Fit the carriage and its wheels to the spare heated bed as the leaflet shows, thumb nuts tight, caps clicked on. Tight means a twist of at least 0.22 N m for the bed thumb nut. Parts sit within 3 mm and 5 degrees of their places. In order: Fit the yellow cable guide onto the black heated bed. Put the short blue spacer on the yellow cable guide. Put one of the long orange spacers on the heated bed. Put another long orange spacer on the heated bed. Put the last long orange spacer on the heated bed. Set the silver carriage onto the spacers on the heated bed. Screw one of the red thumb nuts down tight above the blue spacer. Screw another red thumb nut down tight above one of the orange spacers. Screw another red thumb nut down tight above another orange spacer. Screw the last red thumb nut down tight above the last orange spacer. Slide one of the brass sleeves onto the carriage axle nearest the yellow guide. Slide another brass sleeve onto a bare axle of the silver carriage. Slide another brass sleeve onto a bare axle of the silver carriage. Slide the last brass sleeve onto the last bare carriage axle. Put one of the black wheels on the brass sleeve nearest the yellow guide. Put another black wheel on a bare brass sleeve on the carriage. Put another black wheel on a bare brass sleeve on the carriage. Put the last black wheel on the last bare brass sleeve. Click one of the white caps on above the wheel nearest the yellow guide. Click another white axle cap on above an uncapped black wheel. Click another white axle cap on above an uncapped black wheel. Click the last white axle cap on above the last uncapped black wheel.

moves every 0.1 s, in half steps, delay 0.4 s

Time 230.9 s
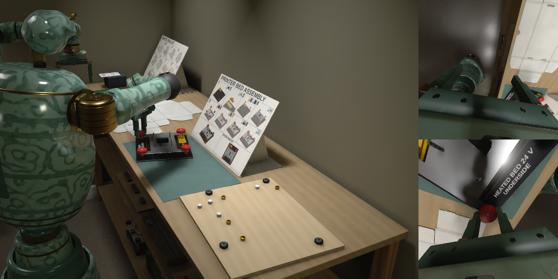C525 R427682640500600500431500428035e463610579 L357631664500600501594499534110e288580644

R499496496500614500500e503524495
R500496497500614500500
R499496498500616500500
R499496498501616502500
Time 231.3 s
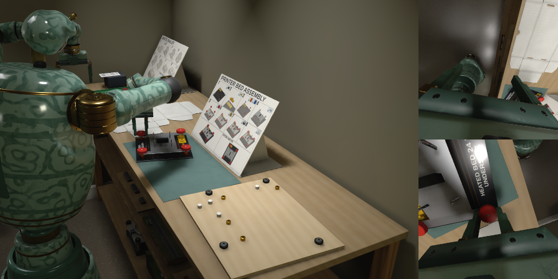C525 R427682640500600500400500506035e463613579 L357631664500600501594499533110e288580644

R497496500501616502500
R497496500501616502500
R497496500501616502500
R496496501501616502500
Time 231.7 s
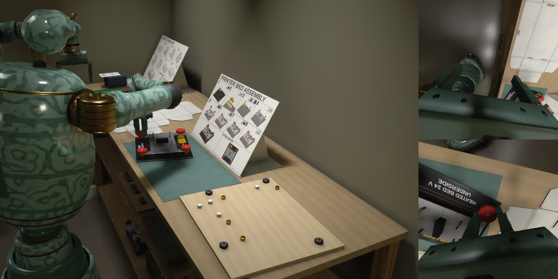C525 R427682640501600500440500580035e464618578 L357631664500600501594500533110e288579644

R496496501501614502500
R496496501501614502500
R497496503501616502500
R497496503501616502500
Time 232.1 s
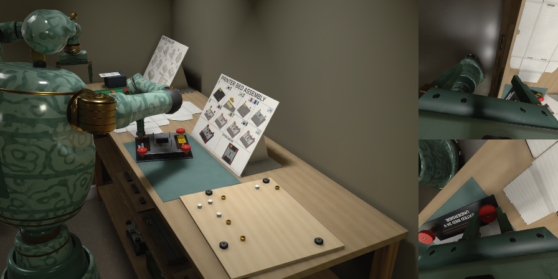C525 R428682640501600500522500597035e463623577 L357631664500600501594500533110e288579644

R497496503501606502500
R497496500501566502500
R497496500501524502500
hold
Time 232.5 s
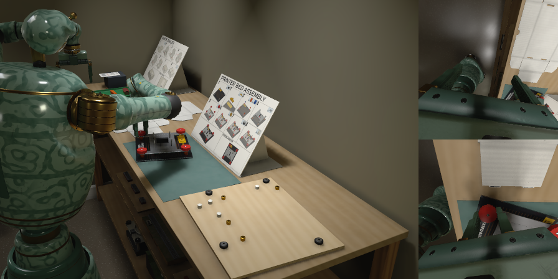C525 R427682640500600499589500546035e462627577 L357631664500600501594499533110e288579644

hold
hold
hold
R497496500501500502514
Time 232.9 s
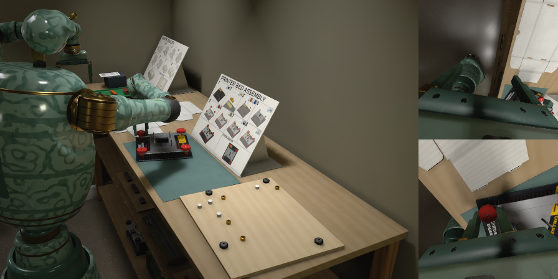C525 R427682640500600500598500518035e462629577 L357631664500600501594499533110e288579644

hold
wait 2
R502500499500474500500
R499500498502428499500
R499498498502396499500
